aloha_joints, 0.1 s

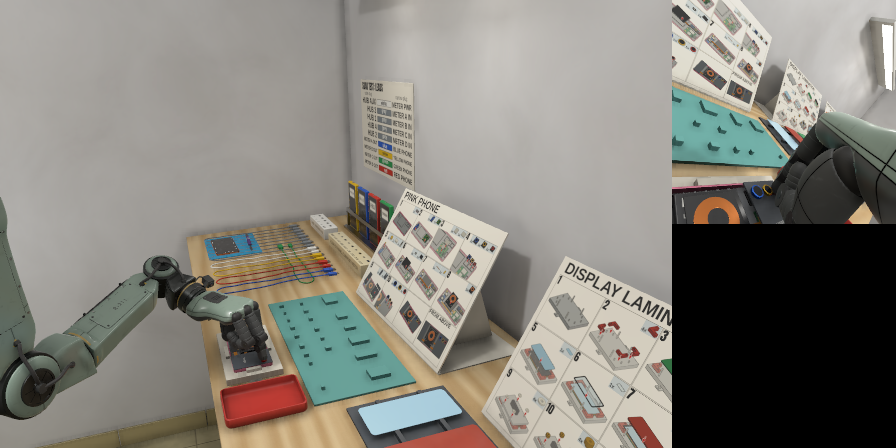R joints -67 -3 106 -67 -99 80, 423 251 38, 43 -21 -88, 78 -40 47, 0, tips 27 52 97, 23 58 149, 8 52 90, -13 48 80. Torso joints 635. Camera 619 -724 603, -3 96 -29, 100 1 -5
[-1.170, -0.049, 1.847, -1.161, -1.721, 1.396, 0.00, 0.027, 0.052, 0.097, 0.023, 0.058, 0.149, 0.008, 0.052, 0.090, -0.013, 0.048, 0.080, 0.635]

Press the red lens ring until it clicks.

[-1.172, -0.044, 1.869, -1.161, -1.736, 1.367, 0.00, 0.027, 0.053, 0.097, 0.023, 0.055, 0.149, 0.007, 0.052, 0.090, -0.013, 0.048, 0.080, 0.635]
